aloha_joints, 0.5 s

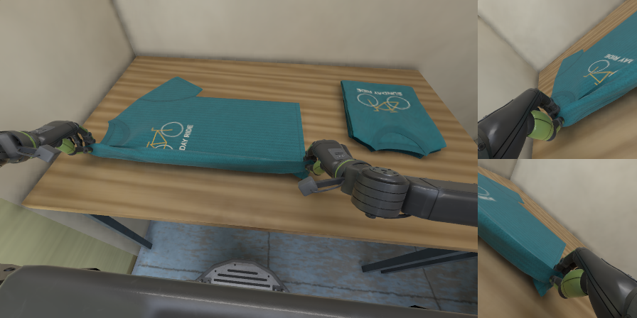R joints 73 61 -94 144 -163 75 -95, 402 -154 65, 27 6 -96, 95 15 28, 0, tips 21 46 122, 23 60 128, 5 48 123, -12 47 122, -27 49 109. L joints 24 111 -55 119 39 -13 64, 397 467 67, 22 0 -98, -98 -1 -22, 0, tips 18 -46 121, 20 -61 126, 5 -58 125, -13 -51 122, -27 -53 109. Torso joints 347. Base. Head 6 54. Camera 93 8 505, 58 6 -81, 10 -100 0
[0.423, 1.930, -0.953, 2.076, 0.675, -0.227, 1.122, 0.00, 0.018, -0.046, 0.121, 0.020, -0.061, 0.126, 0.005, -0.058, 0.125, -0.013, -0.051, 0.122, -0.027, -0.053, 0.109, 1.266, 1.058, -1.637, 2.512, -2.851, 1.307, -1.659, 0.00, 0.021, 0.046, 0.122, 0.023, 0.060, 0.128, 0.005, 0.048, 0.123, -0.012, 0.047, 0.122, -0.027, 0.049, 0.109, 0.347, 0.000, 0.000, 0.000, 0.098, 0.950]

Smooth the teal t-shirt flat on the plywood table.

[0.425, 1.928, -0.955, 2.075, 0.673, -0.229, 1.122, 0.00, 0.021, -0.076, 0.102, 0.020, -0.034, 0.114, 0.004, -0.045, 0.119, -0.013, -0.052, 0.122, -0.027, -0.053, 0.109, 0.796, 1.181, -1.174, 2.496, -2.872, 1.008, -1.987, 0.00, 0.021, 0.080, 0.100, 0.019, 0.029, 0.113, 0.005, 0.041, 0.119, -0.012, 0.048, 0.122, -0.027, 0.049, 0.109, 0.347, 0.000, 0.000, 0.000, 0.097, 0.950]
